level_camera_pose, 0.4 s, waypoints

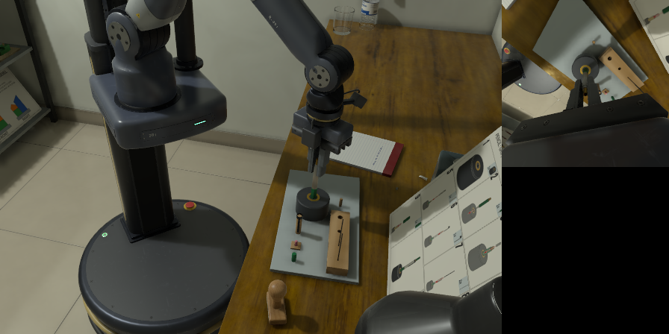R 141 587 755, 0 100 1, 74 0 -67, 11. Base. Camera 716, 1 61 79, 100 -1 0
R535647439500600501574500433011 B500500500

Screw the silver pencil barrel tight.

R535647439500600500494500400000
